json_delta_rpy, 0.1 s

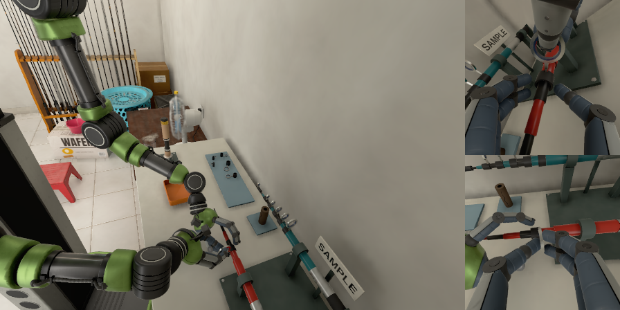R 532 -90 130, 74 29 -60, 37 -93 1, 0, tips 0 -9 144, 12 7 146, -12 7 146. L 565 -46 83, 76 -62 -19, -53 -43 -73, 31, tips 0 25 145, 12 -23 147, -12 -23 147. Base. Camera 512 -446 747, 5 79 -61, 100 0 9

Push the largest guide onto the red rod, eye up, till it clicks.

{"right": {"position": {"x": 2.4, "y": 1.6, "z": 2.3}, "rotation": {"roll": -1.1, "pitch": 3.0, "yaw": 0.1}}, "left": {"position": {"x": 0.4, "y": 0.1, "z": 0.2}, "rotation": {"roll": 1.3, "pitch": -3.3, "yaw": 0.0}}}
